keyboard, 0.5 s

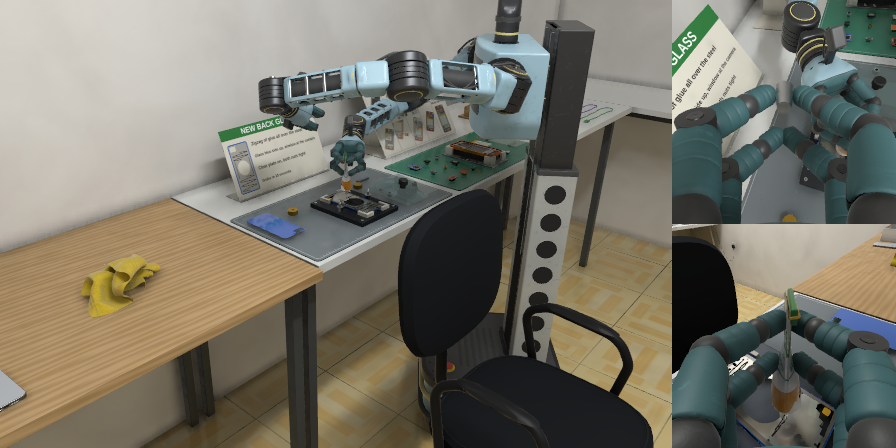R 29 567 1566, -11 17 -98, -99 0 11, 0, tips 19 -4 129, 19 9 129, -19 12 129, -19 -10 129. L -68 445 1579, 34 48 81, 89 11 -44, 10, tips 18 13 130, 19 -13 130, -19 -6 131, -19 5 131. Base. Camera 685, 0 43 90, 100 0 0

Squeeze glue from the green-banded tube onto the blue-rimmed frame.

R> a6 s5 L> x10
